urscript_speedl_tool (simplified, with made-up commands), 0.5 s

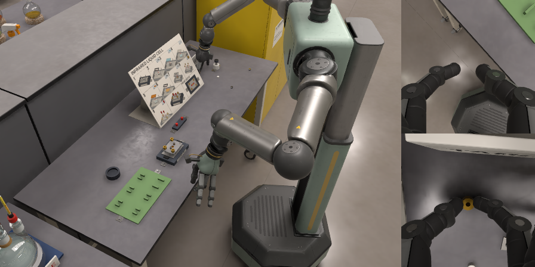R -4 1127 1761, -18 98 6, 32 0 95, 10, tips 0 -15 145, 23 87 141, 0 13 147, -23 90 139. L -16 1011 840, -41 90 -12, -27 1 96, 17, tips 0 18 145, 23 -102 129, 0 -17 146, -23 -102 129. Base. Camera 1146, 0 67 74, 100 0 0

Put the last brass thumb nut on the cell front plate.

right: speedl(in_tool([0.002, -0.001, -0.015, 0.00, 0.00, 0.00]), a=5)
right: rq_move(255)
right: set_thumb([0.000, -0.006, 0.003])
right: set_index([0.000, 0.002, -0.002])
right: set_middle([0.000, 0.006, 0.002])
right: set_ring([0.000, -0.006, 0.002])
left: speedl(in_tool([0.000, 0.000, 0.000, 0.00, 0.00, 0.00]), a=5)
left: rq_move(219)
left: set_thumb([0.000, 0.000, 0.000])
left: set_index([0.000, 0.000, 0.000])
left: set_middle([0.000, 0.000, 0.000])
left: set_ring([0.000, 0.000, 0.000])
set_base([0.000, 0.000, 0.000])
